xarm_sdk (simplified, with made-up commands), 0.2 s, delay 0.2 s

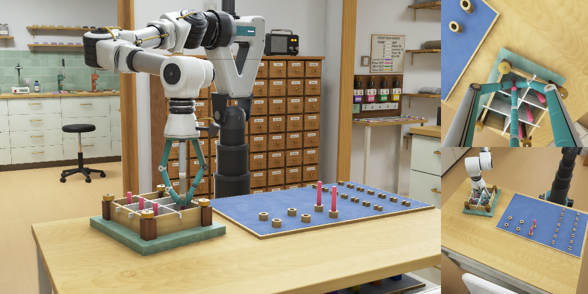R 509 -541 841, 0 -1 -100, -4 -100 1, 7, tips 0 -11 198, 8 4 199, -8 5 199. Base. Camera 1464 -1134 1145, -80 58 -16, 59 81 0
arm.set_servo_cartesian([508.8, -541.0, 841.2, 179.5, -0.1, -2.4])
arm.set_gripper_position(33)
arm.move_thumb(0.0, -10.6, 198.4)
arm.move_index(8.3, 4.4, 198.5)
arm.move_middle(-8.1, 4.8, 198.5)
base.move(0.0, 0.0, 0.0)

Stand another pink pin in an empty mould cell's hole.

arm.set_servo_cartesian([508.5, -541.2, 841.8, 179.5, -0.2, -2.4])
arm.set_gripper_position(35)
arm.move_thumb(0.0, -11.6, 198.5)
arm.move_index(9.4, 4.5, 198.7)
arm.move_middle(-8.8, 5.8, 198.7)
base.move(-0.1, 0.1, 0.0)
